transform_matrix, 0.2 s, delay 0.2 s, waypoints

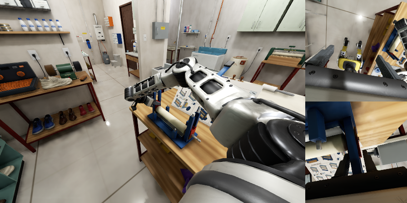R 514 -431 107, -5 -82 -57, 100 -6 0, 34. L 403 15 531, 0 0 -100, 0 -100 0, 110. Base. Head -40 34. Camera 108 -57 489, 63 -53 -56, -64 -77 0
right matrix: 0.036 0.998 -0.045 0.514 0.572 -0.058 -0.818 -0.431 -0.820 0.003 -0.573 0.107; gripper: 0.034
left matrix: 1.000 0.001 0.001 0.403 0.001 -1.000 -0.001 0.015 0.001 0.001 -1.000 0.531; gripper: 0.110
base: 0.000 0.000 0.000
head: -0.698 0.600

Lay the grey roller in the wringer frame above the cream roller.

right matrix: 0.037 0.998 -0.046 0.515 0.571 -0.058 -0.819 -0.403 -0.820 0.004 -0.572 0.131
left matrix: 1.000 0.001 0.001 0.403 0.001 -1.000 -0.001 0.016 0.001 0.001 -1.000 0.531
head: -0.687 0.600
